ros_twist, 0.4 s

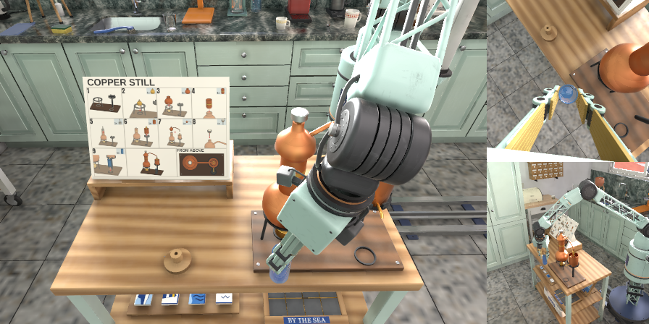R 890 285 170, 3 -27 -96, -100 -7 -1, 41. Base. Camera 1178 471 702, -52 -55 -65, -73 69 0

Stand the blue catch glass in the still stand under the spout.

twist: {linear: {x: -0.162, y: 0.173, z: -0.010}, angular: {x: 0.00, y: -0.01, z: -0.23}}
gripper: {position: 0.032}
cmd_vel: {linear: {x: 0.000, y: 0.000}, angular: {z: 0.000}}
